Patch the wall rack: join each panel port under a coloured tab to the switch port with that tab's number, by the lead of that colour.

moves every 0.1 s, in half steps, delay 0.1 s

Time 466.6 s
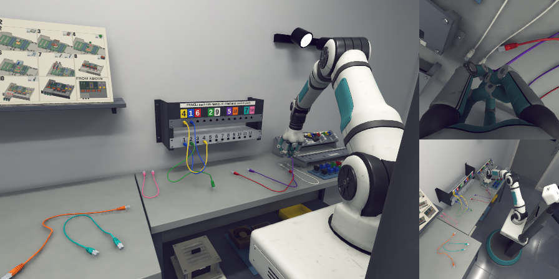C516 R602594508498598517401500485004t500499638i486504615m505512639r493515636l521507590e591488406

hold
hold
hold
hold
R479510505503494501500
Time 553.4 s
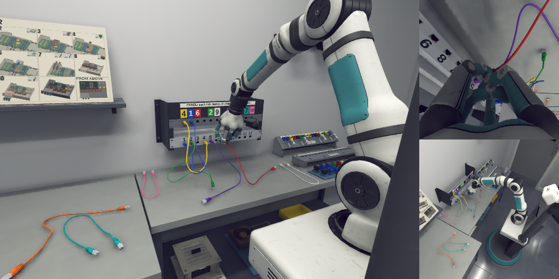C516 R519571485479592532417501444006t500496639i486504615m506511638r493516641l521508590e568470379

R493514522
R497508517
R496504512
R498504511
R499502506
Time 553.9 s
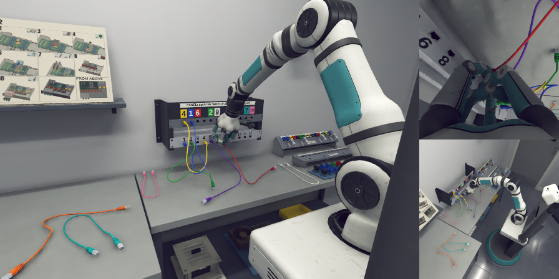C516 R517574491479592532417501444006t500496639i486504615m506510638r493516641l521508590e566473385

hold
hold
hold
hold
R499498503497500499500
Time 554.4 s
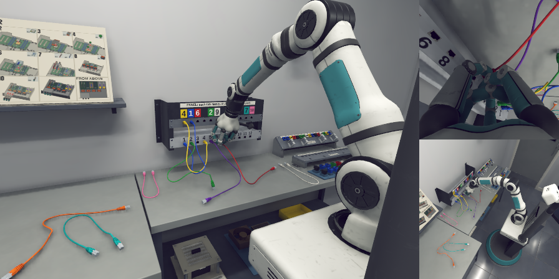C516 R517574491479592532417501444006t500496639i486504615m506510638r493516641l521508590e565474386

R499498506
R497498507497500499500
R497498507498500497500
R499496506499500498500
R499498506
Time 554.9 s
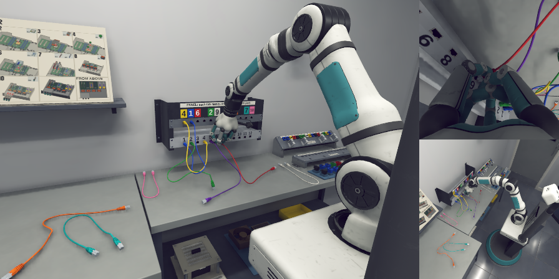C516 R516574493480593530417501444006t500496639i486504615m506510638r493516641l521508590e564475388

R501498504
R499498503
R501500502
R503502501
R506502501
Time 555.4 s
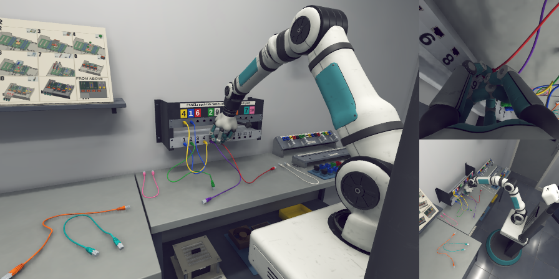C516 R515575494480593530417500444006t500496639i486504615m506510638r493516641l521508590e564476389

R506502501
R506502501
R506500501
R508500502
R508500502
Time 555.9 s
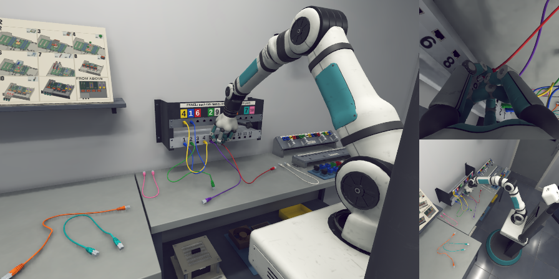C516 R516575495480593530417500444006t500496639i486504615m506510638r493517641l521508590e564476389

hold
R506500501500502500500
R503500501500504500500
R501500502500506500500
R498498501500508500500
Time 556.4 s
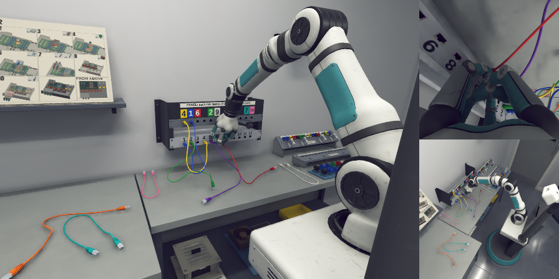C516 R517575495481593530416500446006t500497639i486504615m506510639r494517641l521508590e564476389

R498498501500508500500
R497498499500508500500
R499498498500508500500
R497498499500510500500
R497498499500510500500
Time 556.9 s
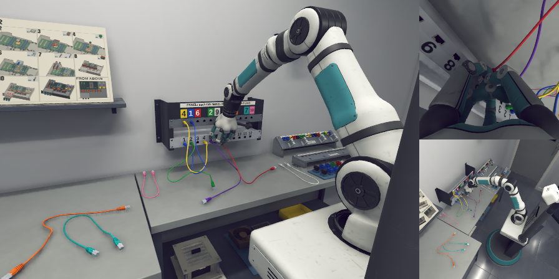C516 R516575495483593532413500451006t500496639i486504615m506510639r494517641l521508590e563476389

R497498499500508500500
R497498499500508500500
R497498499500508500500
R497498499500508500500
R497498499500506500500
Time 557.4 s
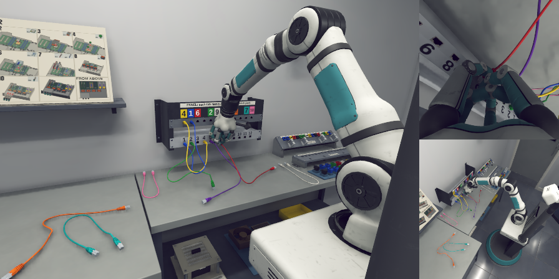C516 R515575495486593533409501459006t500497639i486504615m506510639r494517641l521508590e563477389

hold
hold
hold
hold
R496498501500504500500r501487494
R496498501500506500500t500518484
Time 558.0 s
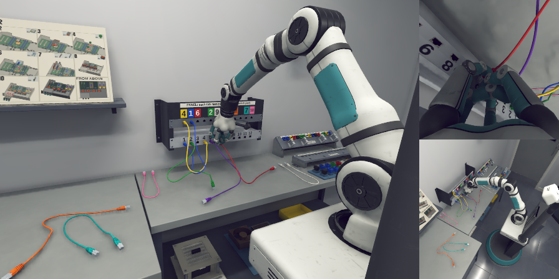C516 R515575495487593533408501461006t500496639i486504615m506510639r494517641l521508590e562477389

R493498500500508500500
R491498501500508500500
R491496501501506502500
R491496501504504502500
R491494501
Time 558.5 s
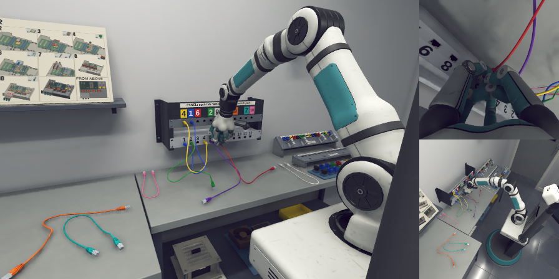C516 R515575494488593534406500467006t500496639i486504615m506510639r494516641l521508590e562477389

R491492501504500502500
R491492501506500501500
R491492501506500501500
R492490503507500503500
R492490506r502490495
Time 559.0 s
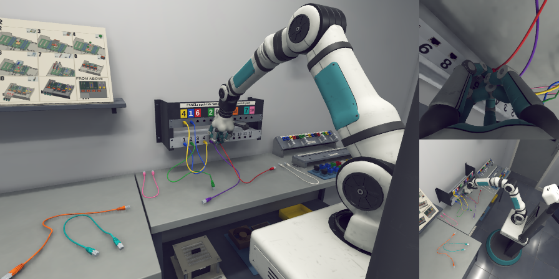C516 R514575494488592536405501468006t500496640i486504615m506510639r493516641l521508590e562476387

R492488506508500504500
R493488507508498504500
Rr502492496
Rm495490492
hold
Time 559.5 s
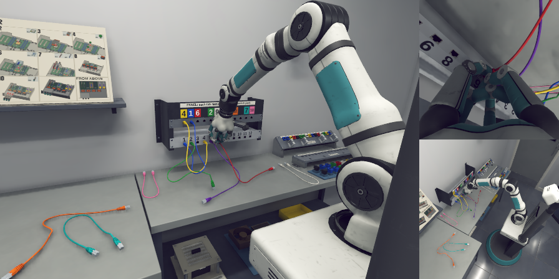C516 R513574495486591540405500468006t500495640i486504615m506510638r492515641l521508590e562475386

hold
hold
hold
hold
hold
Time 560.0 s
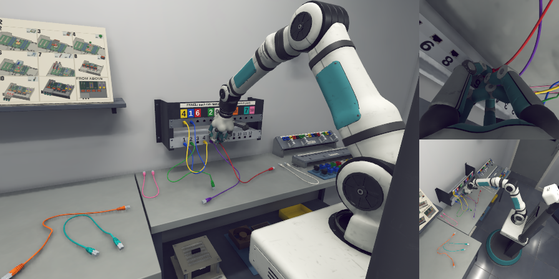C516 R513574495486591540405500468006t500495640i486504615m506510638r492515641l521508590e562475386

hold
hold
R493492507504500502500
R491490508
R492490510
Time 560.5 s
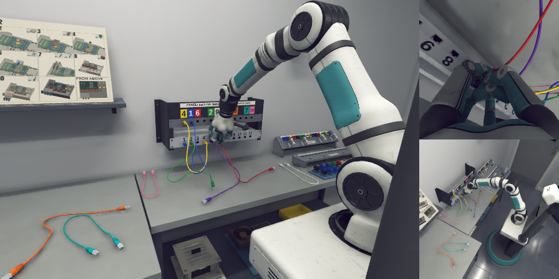C516 R513574495486591540405500468006t500496640i486504615m506510638r493516641l521508590e562475386

R492490513507498503500
R492490513
R490490514
R488490515505500504500
R488490518508500504500
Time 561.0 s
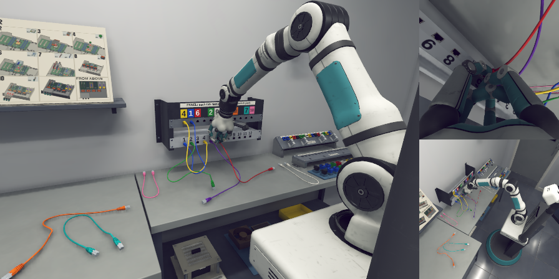C516 R513574495486590541405500468006t500495640i486504615m506510638r493515641l521508590e562475386

R486490519
R486490519507500503500
R486490519m496492494
Rt500514489
hold
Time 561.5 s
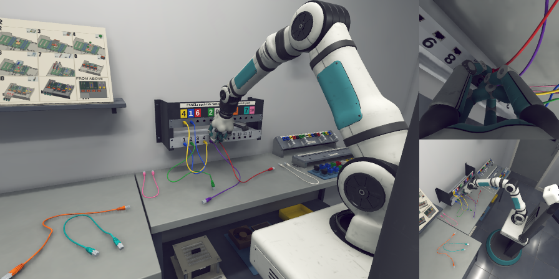C516 R513573496485589544405500467005t500495640i486504615m506510638r496515640l521508590e562475386

hold
R488490518
Rr499492497
Rt500509493
hold
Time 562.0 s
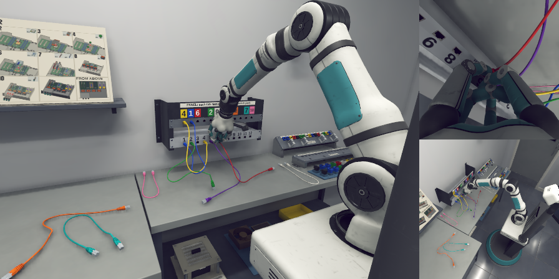C516 R513573496485589544405500467005t500495640i486504615m506509638r496515640l521508590e562475386

R499502503500500500500r500492496
hold
hold
hold
hold
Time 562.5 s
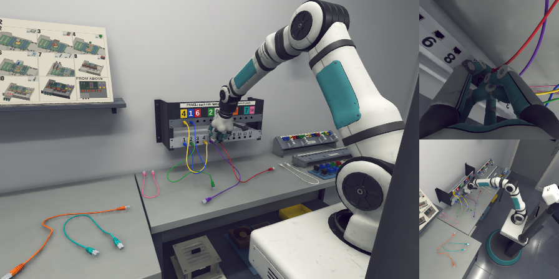C516 R513573496485589544406500467005t500494641i486504615m507509637r496514640l521508590e562475386

R493496514501500502500t500510493
R487494521504502502500
R489492522505502504500r500492496
R489492522t500508494
Rt500508495
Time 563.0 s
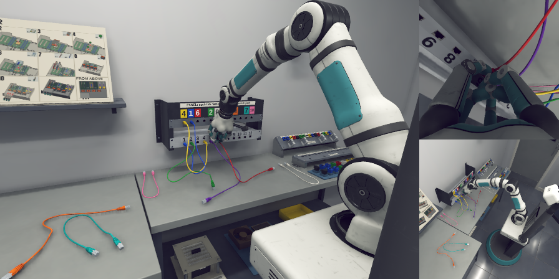C516 R513573496485588544405500468005t500494640i486504615m507508637r497514640l521508590e562475386

hold
hold
R492494517r500492496
R493494514t500505497
R495496511501500502500
R497496507
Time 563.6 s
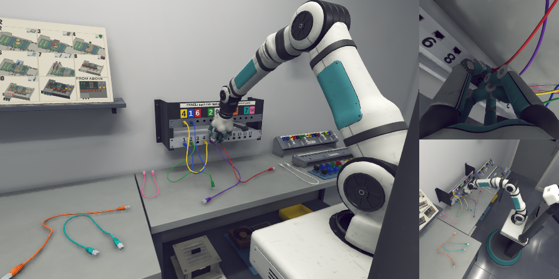C516 R513573496484588544405499468004t500494640i486504615m507508637r497514640l521508590e562475386

R499498503
R502500499500500500500
R504500495
R506502491
hold
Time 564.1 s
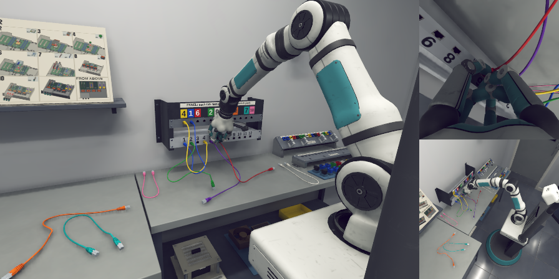C516 R513573496484588544405499468005t500493641i486504615m507508637r496513640l521508590e563474385

hold
Rm496493494
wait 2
Rt500489502m505507502r495505499
Rm508511507r491506503
Rt500489502m507511507r489507506
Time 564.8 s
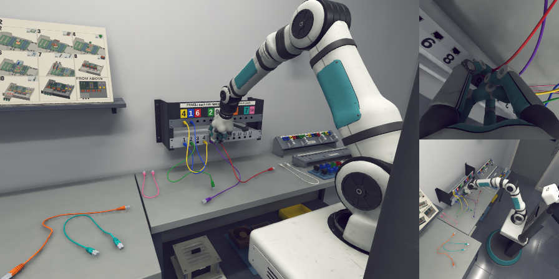C516 R513574495484588544405499468005t500492640i486504615m506508637r494514640l521508590e563474385

Rt500489501m502502503r498497502
Rt500494500m500499502r501493500
R500498500t500499498m500499502r500492500
Rt500504497r501493500
Rm501502503r502493500
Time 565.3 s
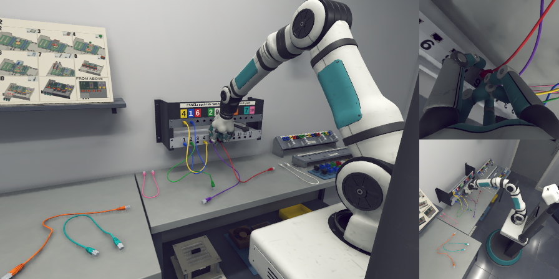C516 R513574495484588544405499468020t500478642i486504615m510512642r490514643l521508590e563474384

Rr503495500
Rr502498501
Rm500502501r501501500
Rt500499501r499503500
Rr497506500
